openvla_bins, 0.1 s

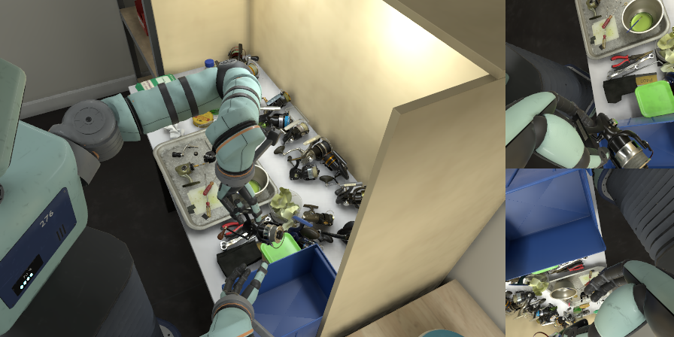R 2 186 751, 47 -59 66, -58 36 73, 45, tips 13 10 104, 17 68 105, 4 68 105. L -3 94 761, 49 79 36, 72 -13 -68, 17, tips 13 -25 104, 13 -71 106, 6 -38 53. Camera 921, 0 -66 -75

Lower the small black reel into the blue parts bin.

113 123 128 135 125 132 143 128 128 128 128 128 128 128 128 128 128 128 128 128 128 128 6 128 128 128 128 128 128 128 128 128
